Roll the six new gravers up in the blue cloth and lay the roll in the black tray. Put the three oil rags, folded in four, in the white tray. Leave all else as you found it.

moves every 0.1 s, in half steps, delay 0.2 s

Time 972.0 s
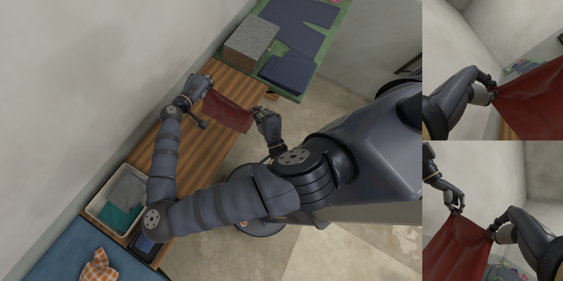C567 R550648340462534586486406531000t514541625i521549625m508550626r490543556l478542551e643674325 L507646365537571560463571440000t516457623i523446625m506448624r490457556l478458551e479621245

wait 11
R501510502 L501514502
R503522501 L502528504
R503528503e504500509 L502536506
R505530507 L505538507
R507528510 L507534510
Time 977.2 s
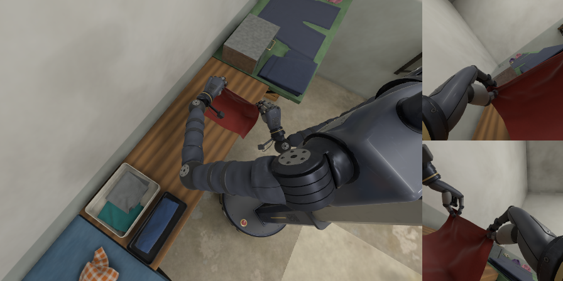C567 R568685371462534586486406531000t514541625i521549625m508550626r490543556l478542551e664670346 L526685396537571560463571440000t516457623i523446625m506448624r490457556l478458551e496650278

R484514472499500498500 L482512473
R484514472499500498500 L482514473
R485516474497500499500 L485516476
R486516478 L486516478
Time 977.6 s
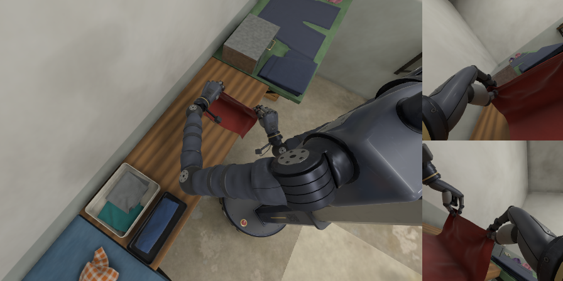C567 R565688365462535586486406532000t514541625i521549625m508550626r490543556l478542551e660671341 L523688391537571560463571440000t516457623i523446625m506448624r490457556l478458551e496650273

R487516480 L486518478502500499500
R486518478497500499500 L487518480
R489518479e480504489 L489518479502500499500
R489518481497500499500 L487518480
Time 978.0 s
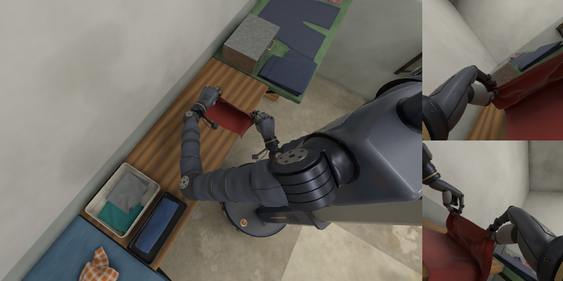C567 R562692360462537585485407533000t514541625i521549625m508550626r490543556l478542551e656673337 L520692386537570561464571440000t516457623i523446625m506448624r490457556l478458551e497652269

R488520483 L488520481
R489522481497500499500 L488520483
R489524481497500499500 L490520482
R490524482496500500500 L491522484
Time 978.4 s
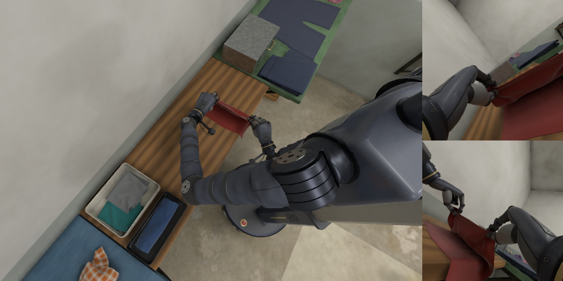C567 R560697356463538585485408535000t514541625i521549625m508550626r490543556l478542551e652673334 L517696381537570561464572441000t516457623i523446625m506448624r490457556l478458551e498653267

R492524486495500498500 L492522486
R492526486 L492526486
R493530488497500499500 L493528488
R493532488495500498500 L491530489
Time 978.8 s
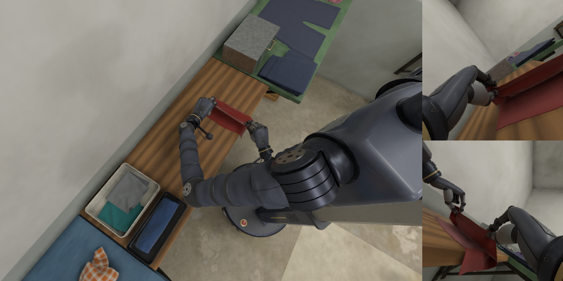C567 R557702352463541584484409537000t514541625i521549625m508550626r490543556l478542551e648674330 L515702378537570561464572441000t516457623i523446625m506448624r490457556l478458551e500654265

R493532488 L491530489
R493526490497500499500 L494526492
R498520494497500499500 L498520494
R501512497 L499512498
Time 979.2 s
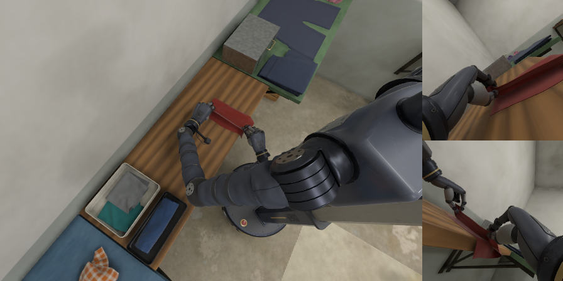C567 R556709350464543583483410539000t514541625i521549625m508550626r490543556l478542551e644674326 L513708376537569562464572441000t516457623i523446625m506448624r490457556l478458551e502656267

hold
hold
L500498500
hold
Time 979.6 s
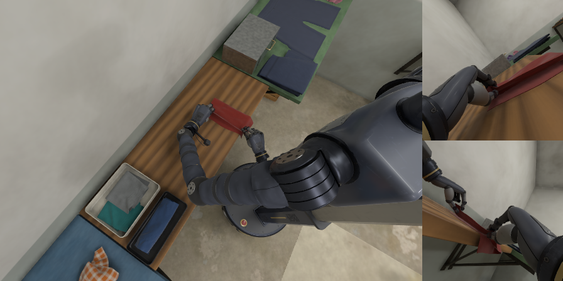C567 R556711350464543582483410540000t514541625i521549625m508550626r490543556l478542551e643674326 L513709375537570561464572441000t516457623i523446625m506448624r490457556l478458551e503656267

hold
R496500495 L498502494
R494502492e489500500 L494502492
R493502490 L493502490
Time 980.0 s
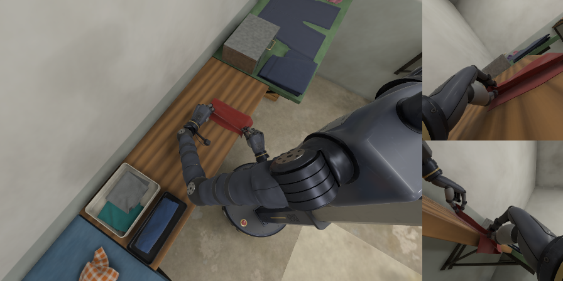C567 R555711349464544582482410540000t514541625i521549625m508550626r490543556l478542551e643674325 L513709375537570561464572441000t516457623i523446625m506448624r490457556l478458551e502656267

R493500490 L494502492i498509496
Rt503518493i500492497m497493495r500499502l500499501 Lt500489496i499506497m499504498r500501502l501501501
R500498500t502508497i502501500m498498498r500498505l501499503 L501498502t499501500i500499499m500498500r500501504l500501503
R501496502t501494499i501508500m499509499r500496507l501497506 L502496504t499508501i500495500m500493501r500504507l500502504
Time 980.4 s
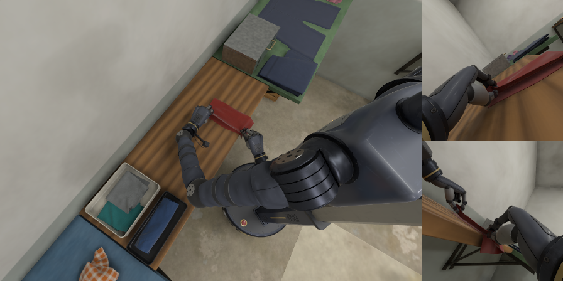C567 R554711347464544582483410540000t514541625i522549625m508550626r490543556l478542551e641673325 L512710373537570561464572441000t516457623i524446625m506447624r490457556l478458551e502656266

R501494502t501499499i500505500m500503499r500498507l501498507 L502494506t499510502i500495500m501493501r500502508
R498492501t501491499i500513499m499511499 L503494503t499512502i500492501m500491501l501502504
R498492501t500496500i501506499m500504500r500501503 L503494501t500507501i500495501m500495501
R500492500t500491500i500510500m500509500r500500502l500500501 L503494501t500506500i500495500m500495500l501501503
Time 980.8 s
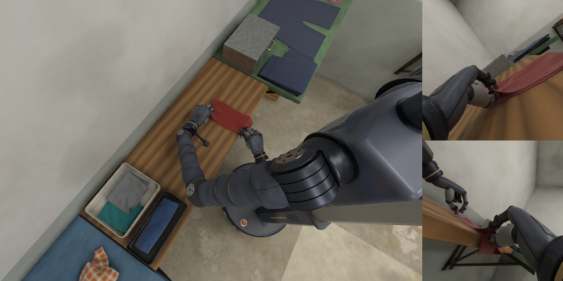C567 R554710348464544582483410540009t515535624i523559625m506559625r490540565l479539559e642674325 L513709374537570561464572441014t515468624i524439625m506438625r490460565l479461557e502656266

R502492499t500496501i500504501m500504501 L501494502i500497500
R502492495t500493500i500507500m500507500 L498494496t500504500i500495500m500496500
R505492487500498500500t500496500i500503500m500503500 L495494489t500503500m500497500l500499501
R509494476500496500500t500494500i500506500m500506500 L489492481t500505500i500495500m500495500
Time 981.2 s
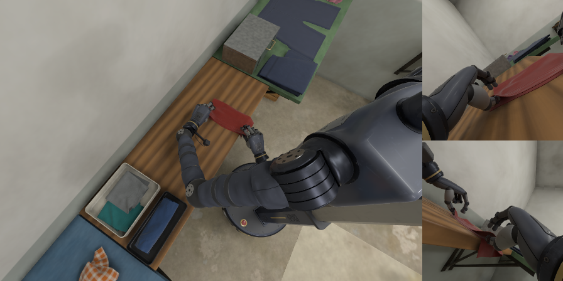C567 R554708347464544582482410540021t515529625i524565626m506565625r490540566l479539559e643674325 L512707374537570561464572441022t515472624i524434625m506434625r490460566l479462559e501656265

R514494472503496501500t500496500i500503500m500503500 L485490476i500497500m500497500
R520496476503494501500t500494500i500505500m500505500 L485490474t500504500i500496500m500496500e498498475
R525498483503490501500t500497500 L487490475501498497500t500503500i500497500m500497500e501498471
R532502493505482502500t500495500i500505500m500505500 L493486473502494499500
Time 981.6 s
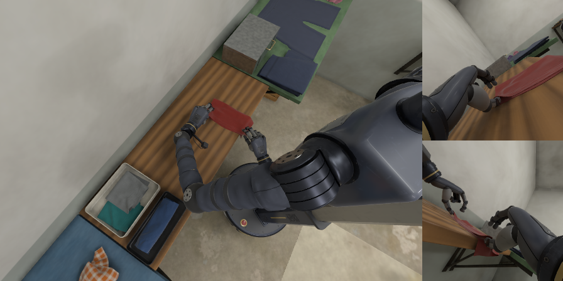C567 R557707342461543581481410538032t515523624i524570625m506570625r490540566l479539559e647674324 L510706369537570561464572441032t515477624i524430625m506430625r490460566l479461560e500654260

R538506501506474504500 L494482470502492499500t500502500i500498500m500498500
R535506507506474504500t500496500i500504500m500504500e548492551 L496480469504490498500t500502500
R528504505503478503500e535492546 L498482470504490498500t500502500m500498500
R515502504501486502500 L499486477503492497500i500499500
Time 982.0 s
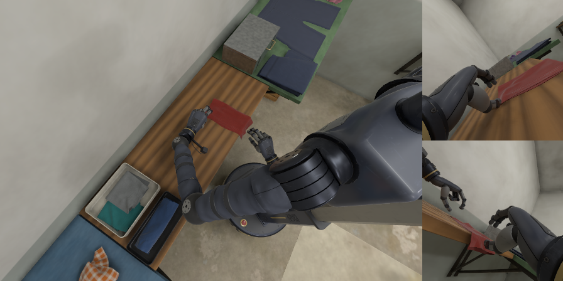C567 R564707341447539575477408531042t515519624i524575625m506576625r490540566l479539559e657673332 L508702363534568565468573440037t515479624i524427625m506427625r490460566l479461560e500653251

R504500500501496502500 L499490483502494499500
R500500500 L501494491
hold
hold
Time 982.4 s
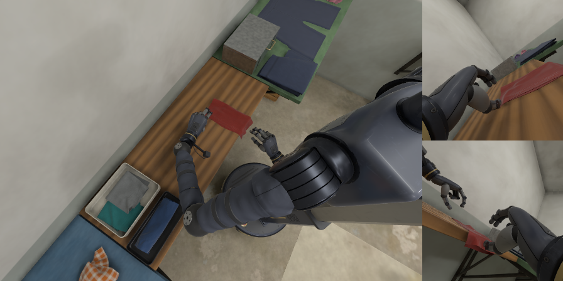C567 R566708342442537572477407529045t515517624i524577625m506577625r490540566l479539559e659672336 L508699359531567567471574439040t515480624i524426625m506425625r490460566l479461560e501652245

hold
R500500500
hold
R500500500500498500500t500498500i500502500m500502500 L501498497502498499500t500502500i500499500m500499500
R509502507503492501500 L512488482504492498500
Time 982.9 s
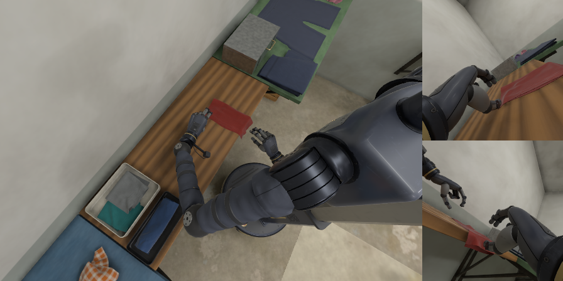C567 R566708342442537572477407529045t515517624i524577625m506577625r490540566l479539559e659672336 L508699359531567567471574439040t515480624i524426625m506425625r490460566l479461560e501652245

R519502514503484503500t500496500i500503500m500503500 L526476465506484498500t500503500i500498500m500498500
R526502519504476505500 L539470455507476497500
R528504525507470506500t501497500i500503500m500503500 L549472451509472496500t500502500i500498500m500498500
R528506529505468507500 L548482455510472498500
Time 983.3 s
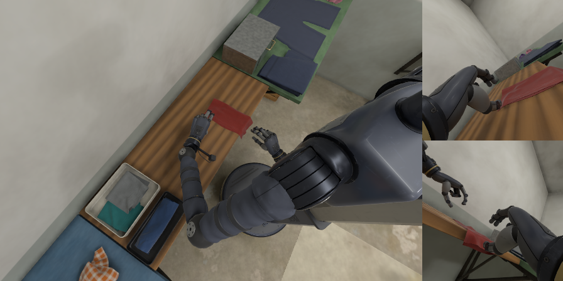C567 R569708344433535566475406524051t514514624i524580625m507580625r490540566l479539559e664671342 L513695352525564573480577439044t515483624i524424625m507424625r490460566l479461560e507652233

R526506530505470507500t500497500i500503500m500503500 L545492463510474498500t500502500i500498500m500498500
R522508530505472507500 L547496467510474498500
R517510530502472506500t500497500i500503500m500502500 L547498467511474500500t500502500i500498500m500498500
R516510532502472506500 L548498469511476500500i500498500
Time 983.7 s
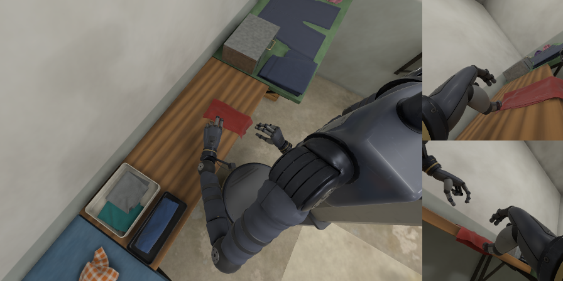C567 R574709350418529550476404515057t515511624i524583625m507583625r490540566l479539559e669666354 L523692344510558581494581442048t514485624i524422625m507422625r490460566l479461560e529655220

R516510532502472506500t500497500i500502500m500503500e495482544 L550498470513476499500t501502500i500497500m500498500
R513514531502474506500m500502500e486486539 L548502471513476499500i500498500
R508516529502474506500t500497500i500503500m500503500 L548502471513478501500t500503500i500497500m500497500
R500518526502472506500 L554508473514478503500e611488505
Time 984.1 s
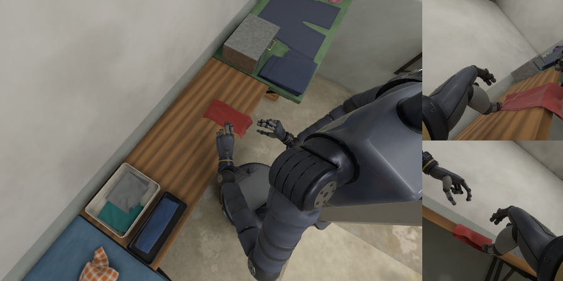C567 R577712356408524532477403508062t515508624i524585625m507585625r490540566l479539559e668662363 L533691337494550586504586450052t515486624i524419625m507420625r490460566l479461560e557656215

R494520522501472506500t500497500i500504500m500503500 L561514474514476503500t500503500i500497500m500497500e593486510
R483524522501474506500 L565522479514476503500e574488516
R475522524501476506500t500498500 L565528483517478504500t500503500i500498500m500497500e558496523
R481514517502486504500 L561536489517478504500e538506532
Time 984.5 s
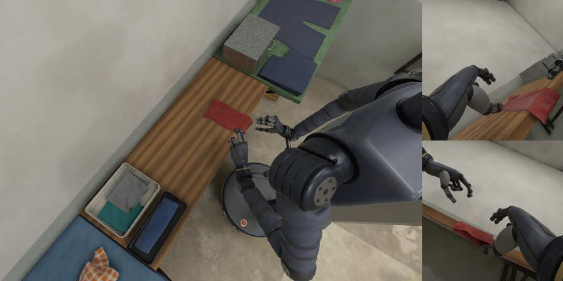C567 R575716361403519512481402502068t515505624i524589625m507588625r490540566l479539559e660662367 L545694331477541588510591461058t515489624i524416625m507416625r490460566l479461560e578653218

R493504505500496500500 L553540497515480504500t500503500i500497500m500497500e520518537
R500500500 L543540508513482505500e507528547
L530544520513484505500t500503500i500497500m500498500e495538559
L520556537511486506500e477550579
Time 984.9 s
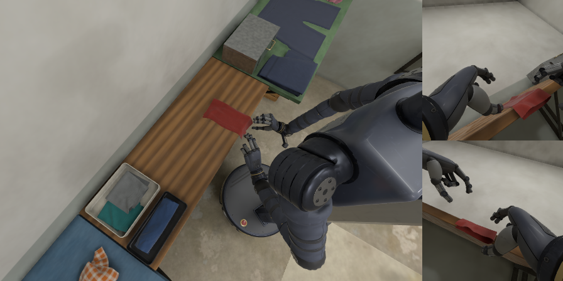C567 R573718363402517505483402501070t515505624i524589625m507589625r490540566l479539559e655663366 L557702330461529588512596474064t515492624i524414626m507413625r490460566l479461560e584657226

L514566548511488506500t500503500i500498500m500498500e462556599
L512562547509490505500e459548602
L508550538506492504500e465534591
L504528520e480516554
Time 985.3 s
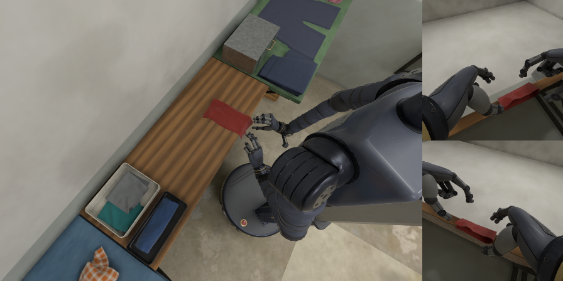C567 R573718363402518506482402501070t515505624i524589625m507589625r490540566l479539559e656663366 L560714339451519585510598484069t515495624i524411626m507412625r490460566l479461560e577668247

hold
hold
hold
R494500501 L496500506
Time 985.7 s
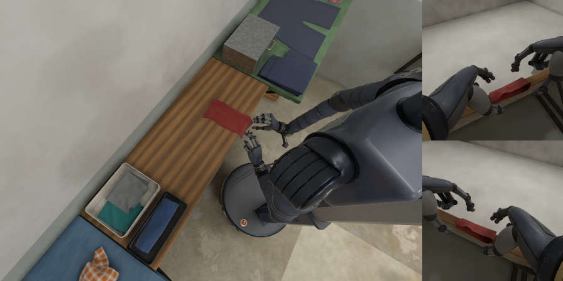C567 R573718363402517506483402501070t515505624i524589625m507589625r490540566l479539559e655663366 L561718342450517585509599486069t515496624i524411626m507411625r490460566l479461560e574670254

R488500503 L492500512e489504505
R483500505 L487500516e483506507
R478500505 L486500519e484506509
R478500505 L488500518e485504511
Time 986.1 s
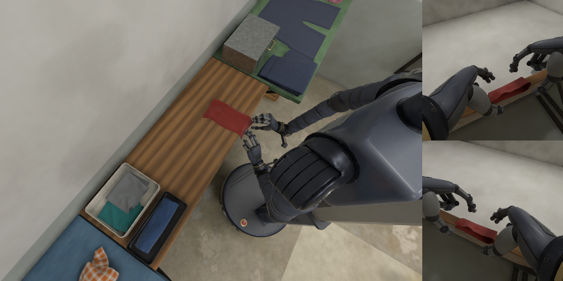C567 R571718363402517506483402501070t515505624i524589625m507589625r490540566l479539559e654664366 L559718344450517585509599485069t515496624i524411626m507411625r490460566l479461560e572671255

R478498505 L486500517e483504512
R476498506 L486500517e483504512
R476498506 L484498518e484504509
R478498505 L486496517e485504506
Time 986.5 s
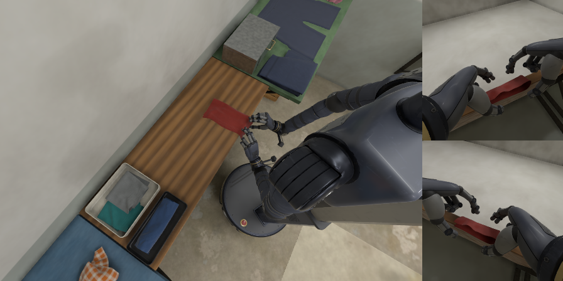C567 R566718365402517506483402501070t515505624i524589625m507589625r490540566l479539559e650664366 L556718348450517585509599485069t515496624i524411626m507411625r490460566l479461560e568672257

R483496505t500501500i500499500m500499500 L487494514t500499500i500501500e486504504
R491490504 L492490508e491500495
R498486501 L498488501t500497500i500502500m500502500e498498486
R504486498t500505500i500497500m500497500r500500499 L503486497t500495500e501498482
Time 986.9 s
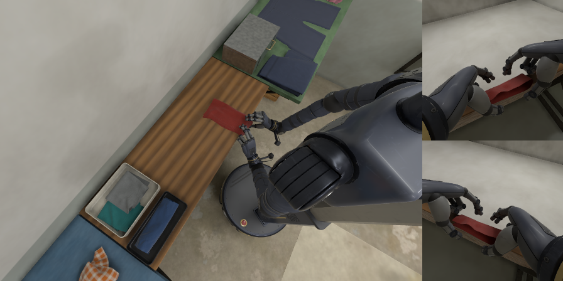C567 R562716366402517506483402501069t515505624i524589625m507588625r490540566l479539559e648664366 L553716351450517585509599485069t515495624i524412626m507411625r490460566l479461560e566672258

R507488495t500503500i500496500r500501500 L507486495t500497500i500503500m500503500
R510490493t500504500i500497500 L510490493t500496500
R512490493t501511500i500495500m500495500r500500498l500501498 L512490493t501488500i499505500m500505500r500500498l500500498
R510488493t501517499i499493500m500493499r500500497l501500497 L510488493t501485499i499506500m499506499r500500497
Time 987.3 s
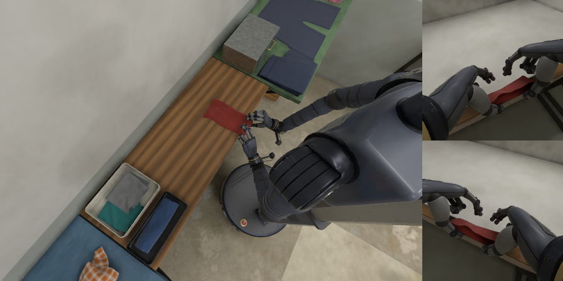C567 R563714365402518506482402501064t515507624i524585625m507585625r490541566l479539559e652662369 L554714350450518585509598485064t515494624i524415625m507414625r490460566l479461560e566672254

R507490497t500513499r500500497l501501497 L507490495t500489500r500500497l501500497
R504488498t500511499i500493500m500493500r500500497l501501498 L504488498t500489499i500505499m500505499r500500497
R504490498t500508499i500492500m500492500r500500497l500500498 L503492497t500492499i500507499m500507500r500500497l501499498
R504492498t500509498i500492499m500492499r500500497l500500498 L503492497t499503500i501503500m500502501r500500504l500500503
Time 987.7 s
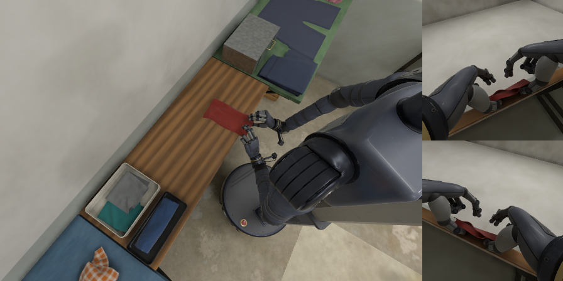C567 R565711364402518506483402501041t516522624i523578625m507578624r490541563l479540556e655661371 L556711349450517585509598485044t516479624i523421625m506420624r490460562l479461557e567671252

R506494498t499496501i500498500m500498501r500500504l500499504 L505492496t500501501r500500504
R506494498 L505494496t500494499i500504500m500503500r500500502l500500502
R506496498 L505496496t500500501i500501500m500501500r500500501l500500501
Rr500500502 Lt500492499i499505500m500506499r500500499l500500499
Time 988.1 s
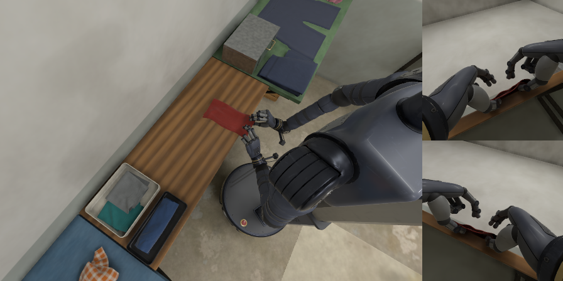C567 R566710363402517506483402501036t515522624i523573625m507573625r490540565l479539559e657660372 L557710348450517585509598485035t515475624i524426625m506425625r490460565l479460559e568671249

Lt500505500i500501500m500502500r500500501l500500501
Lt500504500
hold
hold
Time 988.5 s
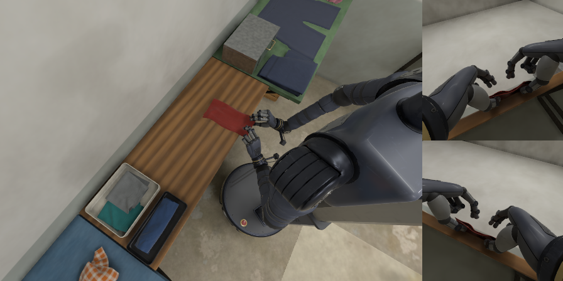C567 R566710363402517506483402501038t515521624i523573625m507573626r490540566l479539559e657660372 L557710348450517585509598485034t515477624i523428625m506427625r490460565l479461559e568671249

hold
Rt500501500m500499500
Rt501503500i500499500m500498500 Lt500498500m500501500
R500502500t501509499i500496500m500496499r500500498l500500499 L500502500t500492499i500503500m500503500r500500498l500500498
R502504499t500505500i500495500m500495500r499500500l500500501 L502504499497500499500t500496500i500504500m500504500r500500501l500501500
R502504499501500497500t500504500i500495500m500495500l500500501 L502504499t500497500m500504500r500500501
R502504499t500502500i500495500m500496500r500500501l500500501 L501504497t500498500i500504500m500504500r500500501
